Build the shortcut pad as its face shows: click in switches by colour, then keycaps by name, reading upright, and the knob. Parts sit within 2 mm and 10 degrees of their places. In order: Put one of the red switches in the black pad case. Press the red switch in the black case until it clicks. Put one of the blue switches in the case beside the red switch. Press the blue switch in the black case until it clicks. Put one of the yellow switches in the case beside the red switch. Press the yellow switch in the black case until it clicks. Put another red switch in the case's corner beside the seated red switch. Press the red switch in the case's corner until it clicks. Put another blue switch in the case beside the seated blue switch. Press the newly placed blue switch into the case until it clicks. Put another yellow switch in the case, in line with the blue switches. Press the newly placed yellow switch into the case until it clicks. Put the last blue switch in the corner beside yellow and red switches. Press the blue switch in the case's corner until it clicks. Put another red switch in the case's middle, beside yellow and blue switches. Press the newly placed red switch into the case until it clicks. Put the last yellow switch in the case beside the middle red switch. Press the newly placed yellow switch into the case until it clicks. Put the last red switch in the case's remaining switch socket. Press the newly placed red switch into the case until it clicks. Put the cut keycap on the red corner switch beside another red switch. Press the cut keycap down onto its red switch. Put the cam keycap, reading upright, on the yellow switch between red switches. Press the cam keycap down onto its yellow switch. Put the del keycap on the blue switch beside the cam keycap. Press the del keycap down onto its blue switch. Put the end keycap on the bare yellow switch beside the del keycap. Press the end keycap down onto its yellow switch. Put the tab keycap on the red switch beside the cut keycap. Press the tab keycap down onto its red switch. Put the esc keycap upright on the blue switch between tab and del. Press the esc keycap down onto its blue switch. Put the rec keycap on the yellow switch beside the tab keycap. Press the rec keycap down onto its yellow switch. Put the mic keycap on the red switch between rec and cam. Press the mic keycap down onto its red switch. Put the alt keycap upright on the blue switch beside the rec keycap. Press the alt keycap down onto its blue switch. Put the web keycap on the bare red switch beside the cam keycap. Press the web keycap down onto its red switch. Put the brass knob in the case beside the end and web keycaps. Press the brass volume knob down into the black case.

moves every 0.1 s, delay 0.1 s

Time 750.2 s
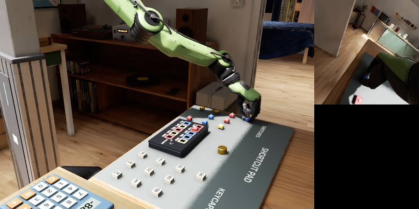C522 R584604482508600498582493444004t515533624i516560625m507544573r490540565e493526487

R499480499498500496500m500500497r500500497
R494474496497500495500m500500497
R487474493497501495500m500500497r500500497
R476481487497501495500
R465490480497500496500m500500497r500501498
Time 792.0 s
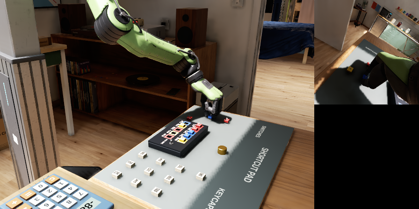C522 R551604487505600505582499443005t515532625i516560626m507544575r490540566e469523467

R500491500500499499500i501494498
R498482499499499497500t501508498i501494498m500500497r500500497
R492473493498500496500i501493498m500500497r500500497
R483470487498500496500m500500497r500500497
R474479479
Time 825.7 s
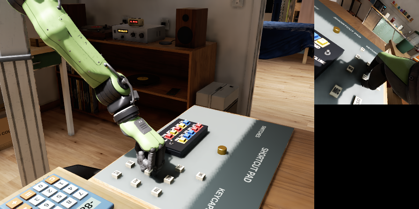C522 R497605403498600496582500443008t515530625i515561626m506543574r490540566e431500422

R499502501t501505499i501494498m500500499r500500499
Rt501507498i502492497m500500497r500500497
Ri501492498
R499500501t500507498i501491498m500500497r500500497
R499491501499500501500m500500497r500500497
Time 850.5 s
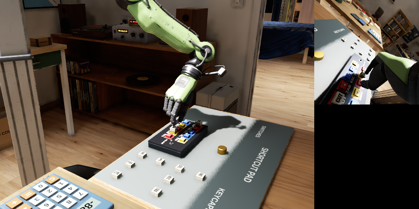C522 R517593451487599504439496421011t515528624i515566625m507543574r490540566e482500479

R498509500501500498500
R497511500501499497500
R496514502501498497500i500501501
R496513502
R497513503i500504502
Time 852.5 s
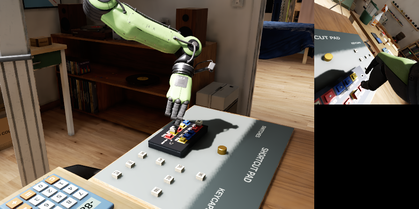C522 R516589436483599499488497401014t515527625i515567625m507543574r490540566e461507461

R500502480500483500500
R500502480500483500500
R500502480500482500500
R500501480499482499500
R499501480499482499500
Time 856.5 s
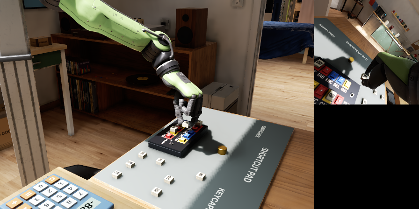C522 R522583431494599485583497444006t514533624i515562625m507544567r490541560e442498437

R506492526502500500500
R504495519
R502498511501500500500
hold
hold
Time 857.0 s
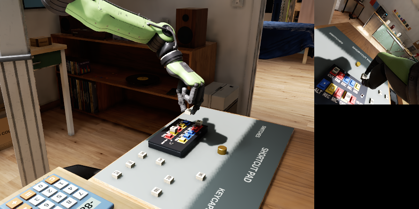C522 R524579441493599487583498444006t514533624i515562625m507544567r490541560e442500441

R500500500
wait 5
R500503500
R500509500e501509501
R500517501e501518501
R500523501e500523501
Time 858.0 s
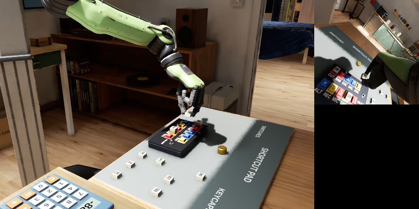C522 R524582441493599488583499444006t514533624i515562625m507544567r490541560e443502441

R500526501e501524502
R500524500e501523502
R500519500e500521499
R500511501e500513499
hold
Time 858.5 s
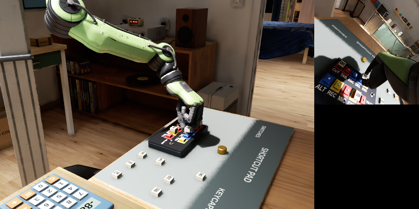C522 R525594441493599488583499444006t514533624i515562625m507544567r490541560e443514441

hold
hold
hold
R499501499500502501500
R497502498500504501500
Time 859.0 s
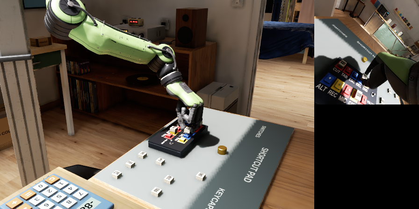C522 R524595441493599487583499444006t514533624i515562625m507544567r490541560e442516441

R498504499
R499505500501501500500
hold
R500501500
hold
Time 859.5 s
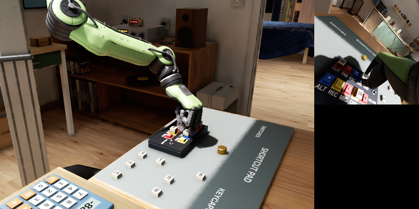C522 R524596441492599489580500441006t514533624i515562625m507544567r490541560e443516442

hold
Rt499503499
Rt500501500i500499500
Rt500499500i500501500
Rt501498500i500502500
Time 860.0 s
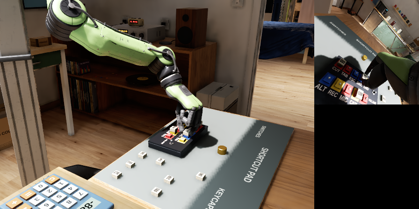C522 R524596441492599489580500441007t514532624i515562625m507544567r490541560e443516442

Rt501497500i500503500
Rt500497500i500504500
Rt500497500i500503500m500500502r500500502
Rr500499504
R500499500m499501503r500499504
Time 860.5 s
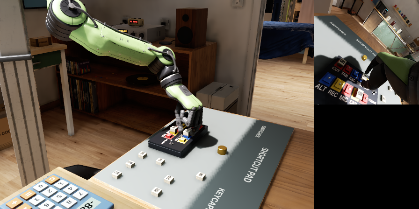C522 R524596441492599489580500441013t514528624i515567625m507544569r490541561e443516442

R500494500499500500500m499500502r500499503
R500489501t501499500m500500502r500500502
R500492501m500500502
R500497500500500500500t500499500m500500502r500500501
Rm500500502
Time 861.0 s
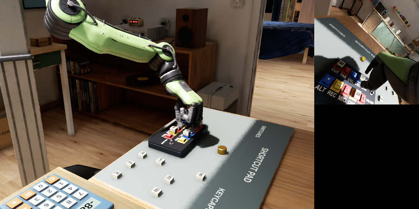C522 R524593441492599487580498441014t515527624i515567625m506544572r490540565e443515441

Rm500500502
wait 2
Rt500504500i500495500
hold
Rt500504500i500495500
Rt500504500i500496500
Rt500502499i500496499
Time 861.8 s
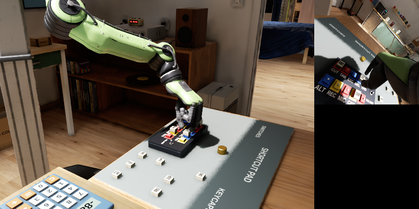C522 R524593441492599487580498441008t515530624i516563626m506544574r490540566e443515441

Rt501506499i501493498m500500497r500500497
R498499501t500501500i500499500m500499500r500500501
R495498504t500503499i500496499m500500499r500500499
R494498505501501500500t500504499i501496499m500500497r500500497
R494500505t500498501i500503501m500500501r500500501
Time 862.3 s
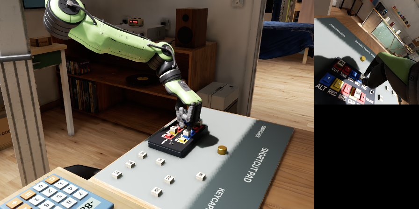C522 R523593442492599487580499441000t515535624i516557625m506543573r490540565e442515440

R495502504501500501500m500500502
R498504502i499505501
R500504501m500500501
R500504500
R499505499
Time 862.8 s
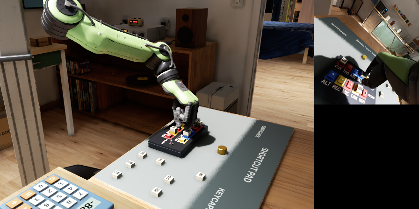C522 R521594443492599489580500440003t515533624i516559625m506544574r490540566e441516440

R499506499i500502501
R499508498501500501500
R498509498i499503501
R498510498
R498511498i499505502
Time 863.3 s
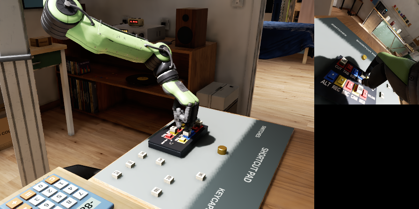C522 R521594443493599489580499440003t515533624i516558625m506543574r490540566e441516441

R497512498
R497514497i499507502
R497515497i499508502
hold
Ri498510503
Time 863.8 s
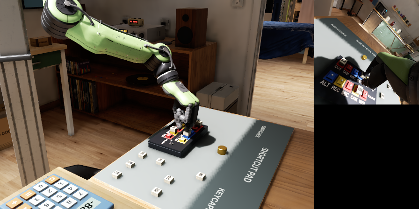C522 R522594443493599489580499441002t515533624i516556624m506543574r490540566e441516441

Ri498511503
Ri498512503
R496510498t500494500i498520503
R496501498499500502500i498522503
R498492493497500501500i498522502
R502484486496500500500i498515500
R505485477494500499500i500495499
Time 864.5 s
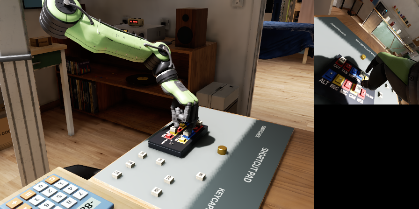C522 R521593441492599487581499441018t515527625i514576627m506543574r490540566e440514439

R507493463493499500500i501489499
R509501453492499501500i501489499
R511504449493499501500
R511504449494499501500i500497500
R510504449494500501500
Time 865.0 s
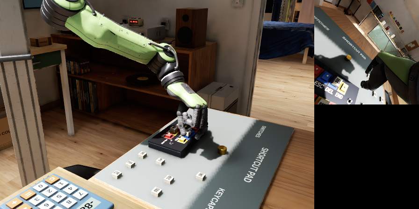C522 R525590421492596475581491442014t515527624i515569625m506543574r490540566e445508434

R509507455496500501500
R507515465499499501500
R504520477501499502500
R502519489
R501513497502500501500
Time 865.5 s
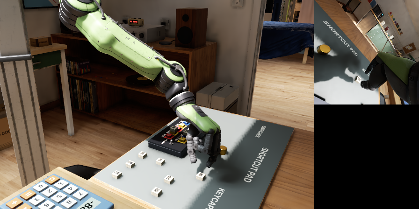C522 R529598399490595470582491444014t515527624i515567626m506543574r490540566e454511440

R500506500
hold
hold
hold
hold
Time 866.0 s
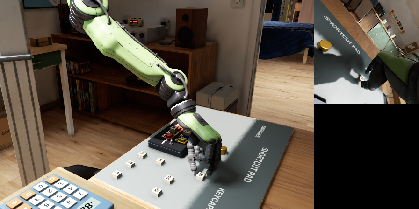C522 R529601399489595472582492444014t515527625i515567626m506543574r490540566e457512443

R500506500501499501500t500504500i501494500
R500512499t500505500
R501510500i500493500
R501504501501500500500t500505500i500494500
Rt500502499i500497499
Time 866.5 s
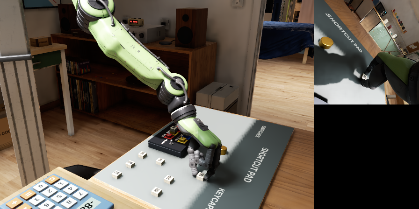C522 R529605398489596473583494444007t515530625i516562626m506543574r490540566e461513447

Rt502506498i501494497m500500499r500500498
Rt502507498i501492497m500500497r500500497
Rr500500497
R499501500t503508498m500500497r500500497
R499499499m500500497r500500497
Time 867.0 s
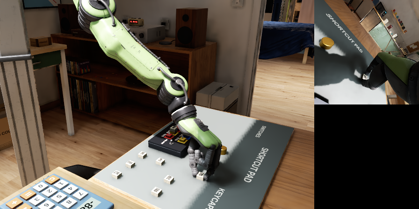C522 R529605399489596473583494444006t514531624i516560625m506544572r490540563e462513447

R500492499499500500500m500500497r500500497
R500483500497500500500
R499476503496500499500t501505499i501495499m500500497r500501498
R498472507496500499500i500496499
R496473516497500499500t500505499i501496499m500500499r500501500
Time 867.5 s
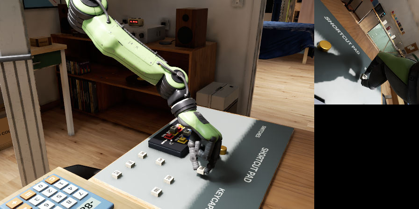C522 R529599399489595470583492444006t516531624i516560626m507544568r490540559e455511441

R494476526498500500500m500500501
R492481536i501495499r500500501
R491484542501500500500t500506499i500494498
R490486545502500500500m500500499
R490487544503500501500t500508498i501492498r500501499
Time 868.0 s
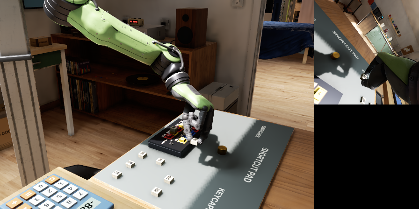C522 R525586414490594467583490445006t515531624i516561626m507544568r490541560e446505432

R491489540503500501500m500501498
R493491534503500500500r500501498
R494494526503500500500t501508498
R495496519t501507498i501493498m500500499
R497498511501500501500t501505499i501495498m500499500r500500501
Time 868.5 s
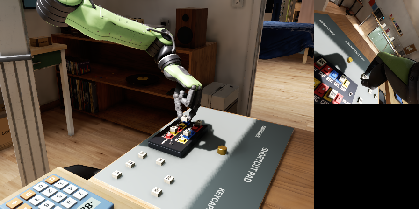C522 R521580433490595471583492444006t515532624i515560626m507545565r490542558e443506432

Rm500499501r500499502
Rt500505499m500499502
hold
hold
R500505500e500505500
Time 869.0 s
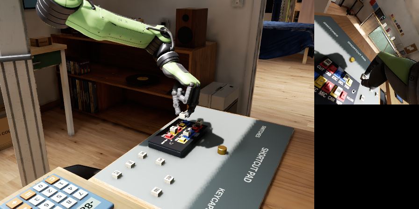C522 R520579436489595472583493444006t515531625i516560625m507544567r490541560e442507432

R500513500e500513500
R500521500e500520501
R500525500e500523501
R500525501e500524501
R500522501e500522500
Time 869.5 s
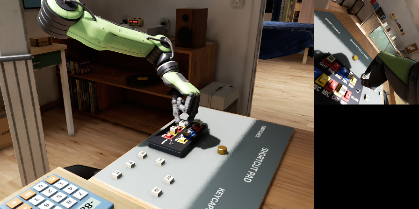C522 R520587436489595472583494444006t515531625i516560625m507544567r490541560e442515433

R500515501e500517498
R500507500e500508498
R500501500
hold
hold
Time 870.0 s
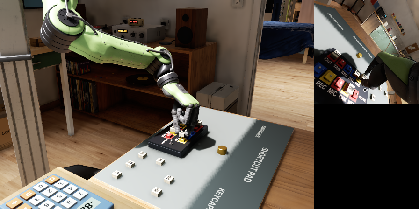C522 R520594436489595472583493444006t515531625i516560625m507544567r490541560e442522432

hold
R500501499500502500500
R500503499500503501500
R501504499
R501505500500501501500
